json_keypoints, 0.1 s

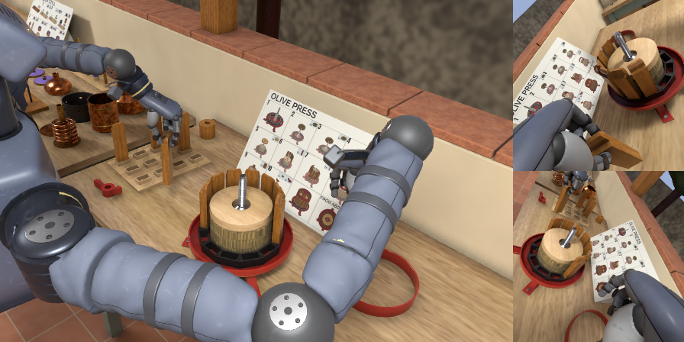R 540 -309 322, 0 0 -100, 34 94 0, 49, tips 15 3 125, 15 90 125, 6 44 75, -10 40 66, -22 39 60. L 431 203 233, 0 1 -100, -77 64 0, 7, tips 15 -30 124, 16 -58 125, 7 -45 62, -10 -42 56, -22 -42 51. Base. Camera 4 -737 833, 50 66 -56, 81 -58 4
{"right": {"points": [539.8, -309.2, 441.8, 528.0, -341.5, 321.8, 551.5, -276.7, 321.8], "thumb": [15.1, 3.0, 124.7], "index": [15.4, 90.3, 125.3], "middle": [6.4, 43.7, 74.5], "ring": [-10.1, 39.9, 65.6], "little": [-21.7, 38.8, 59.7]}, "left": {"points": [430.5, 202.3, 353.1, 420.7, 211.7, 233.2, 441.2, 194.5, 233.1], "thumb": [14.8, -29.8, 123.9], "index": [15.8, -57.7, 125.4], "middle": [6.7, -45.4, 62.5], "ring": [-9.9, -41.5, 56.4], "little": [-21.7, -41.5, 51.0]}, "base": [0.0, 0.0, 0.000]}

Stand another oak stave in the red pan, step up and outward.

{"right": {"points": [540.1, -309.6, 441.7, 528.4, -341.9, 321.6, 551.9, -277.0, 321.7], "thumb": [15.5, 3.4, 124.5], "index": [15.4, 90.1, 125.5], "middle": [6.4, 43.7, 74.6], "ring": [-10.2, 39.8, 65.6], "little": [-21.1, 38.8, 59.1]}, "left": {"points": [413.0, 139.1, 362.0, 405.3, 143.4, 241.9, 422.9, 133.9, 242.1], "thumb": [16.0, -41.4, 121.0], "index": [17.9, -45.5, 121.2], "middle": [6.7, -45.4, 62.3], "ring": [-9.9, -43.4, 55.6], "little": [-21.0, -40.7, 51.7]}, "base": [-0.2, 0.0, 0.000]}
